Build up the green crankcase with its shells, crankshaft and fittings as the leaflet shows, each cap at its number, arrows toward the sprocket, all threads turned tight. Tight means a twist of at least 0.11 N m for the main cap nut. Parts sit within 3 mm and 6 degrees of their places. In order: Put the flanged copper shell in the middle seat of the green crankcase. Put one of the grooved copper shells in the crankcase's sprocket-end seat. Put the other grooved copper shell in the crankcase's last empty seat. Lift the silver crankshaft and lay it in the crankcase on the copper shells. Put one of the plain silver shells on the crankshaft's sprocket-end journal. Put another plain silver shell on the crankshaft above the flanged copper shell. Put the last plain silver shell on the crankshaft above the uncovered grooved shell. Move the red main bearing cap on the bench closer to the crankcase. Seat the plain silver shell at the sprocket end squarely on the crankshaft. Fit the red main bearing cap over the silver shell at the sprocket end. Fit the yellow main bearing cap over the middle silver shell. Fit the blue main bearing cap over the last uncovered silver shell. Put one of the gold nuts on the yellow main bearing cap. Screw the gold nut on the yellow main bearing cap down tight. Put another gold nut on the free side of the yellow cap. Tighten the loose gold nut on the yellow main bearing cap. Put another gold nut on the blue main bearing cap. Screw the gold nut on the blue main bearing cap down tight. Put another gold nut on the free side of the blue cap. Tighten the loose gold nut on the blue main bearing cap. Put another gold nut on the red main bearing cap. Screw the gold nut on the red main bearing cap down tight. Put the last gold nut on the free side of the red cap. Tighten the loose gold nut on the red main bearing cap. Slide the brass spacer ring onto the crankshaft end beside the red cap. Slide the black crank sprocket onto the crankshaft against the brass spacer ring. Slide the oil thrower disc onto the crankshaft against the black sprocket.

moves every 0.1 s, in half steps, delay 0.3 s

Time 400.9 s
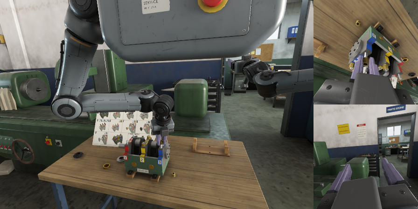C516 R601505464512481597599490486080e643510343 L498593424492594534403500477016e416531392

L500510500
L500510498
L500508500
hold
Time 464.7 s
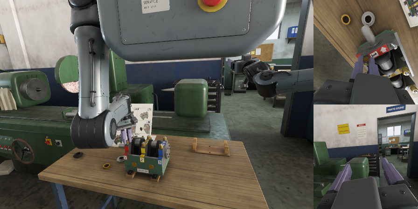C516 R601505464512481597599490486080e643509343 L455598437500600500595500532016e457538346

L501500496496606499500
L500500498498598500500
L500500498498560500500
L500500498498520502500
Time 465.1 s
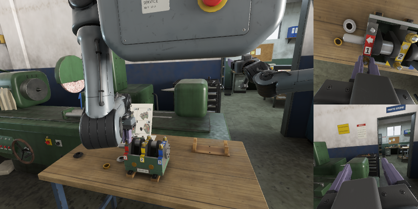C516 R601505464512481597599490486080e643509343 L455598437500600501592500462016e460538346

hold
hold
L500500498498500500510
L500500498498500500509
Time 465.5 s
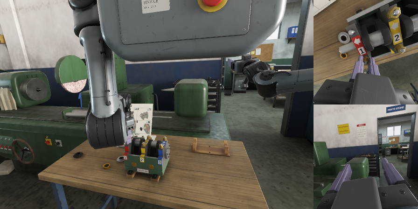C516 R601505464512481597599490486080e643509343 L455598437500600500565500424016e463539348

hold
hold
L498498500500490500500
L498496500500452500500
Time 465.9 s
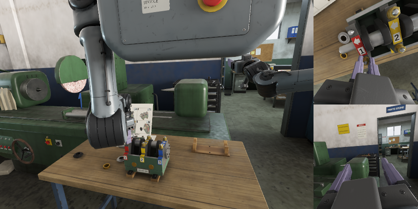C516 R601505464512481597599490486080e643509343 L455598437500600500564500423016e463539348

L500496500500412500500
L500498500502394500500
L500500500502392502500
L500500500500392502500
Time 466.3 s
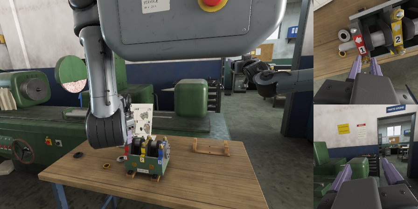C516 R601505464512481597599490486080e643509343 L455597437500600500581500442025e461539347

L500498502500392500500
L500500500502390500500
L500500498502392500500
L500500500500392500500
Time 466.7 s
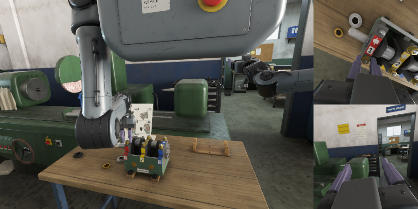C516 R601505464512481597599490486080e643509343 L455597437500600500598500522025e456539346

L500500500500392500500e485504508
L500500500502392500500
L500500500502392500500
L500500500500392500500
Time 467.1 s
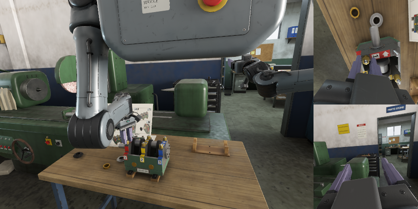C516 R601505464512481597599490486080e643509343 L455597437500600500549500587025e452539348

L500500500500392500500
L500500500500392502500
L500500500500392502500
L500500502500390500500
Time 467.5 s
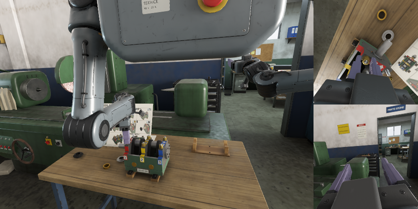C516 R601505464512481597599490486080e643510343 L455597437500600500468500595025e447539350

L500500500500390500500
L500502500500392500500
L498504500500400502500
L500504500500438502500
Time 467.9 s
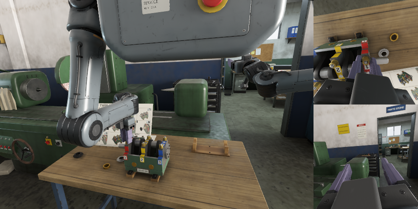C516 R601505464512481597599490486080e643510343 L455597437500600500413500549025e442540354

hold
L500500500500498500500
hold
L500500500
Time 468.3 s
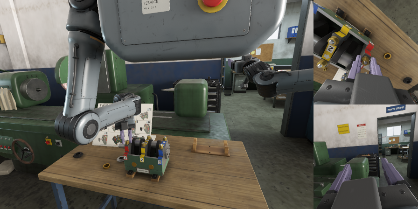C516 R601505464512481597599490486080e643510343 L455598437500600500401500483025e438540359

hold
L500500500500500500475
L500500500
hold
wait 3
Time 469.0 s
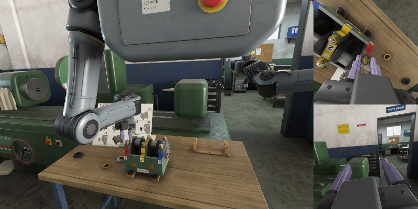C516 R601505464512481597599490486080e643510343 L455598437500600500402500482025e438540359

hold
hold
L500500500500524500500
L500500500500568500500
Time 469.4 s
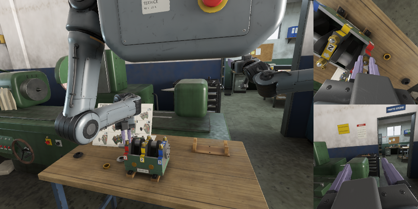C516 R601505464512481597599490486080e643510343 L455598437500600500402500482016e438540359

L500500500500598500500
L500500500498606498500
L502500500498606500500
L502500500500606500500
